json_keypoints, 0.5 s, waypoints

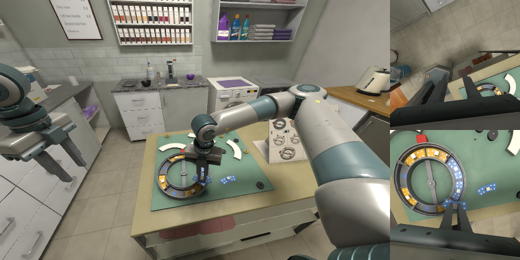R 447 -135 933, 0 -1 -100, -43 -90 1, 13. L 472 273 1090, 0 0 -100, 94 -34 0, 44. Base. Camera 140 -22 1426, 78 -21 -60, -26 -97 0
{"right": {"points": [447.2, -134.2, 1053.3, 453.8, -120.2, 933.2, 439.5, -150.0, 933.5]}, "left": {"points": [471.4, 272.8, 1210.2, 501.6, 262.1, 1090.2, 441.5, 283.7, 1090.2]}, "base": [0.0, 0.0, 0.000]}

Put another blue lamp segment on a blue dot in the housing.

{"right": {"points": [448.0, -12.0, 1048.1, 456.4, 0.5, 928.1, 440.2, -24.9, 928.1]}, "left": {"points": [471.2, 273.6, 1210.2, 501.3, 262.8, 1090.3, 441.3, 284.4, 1090.2]}}
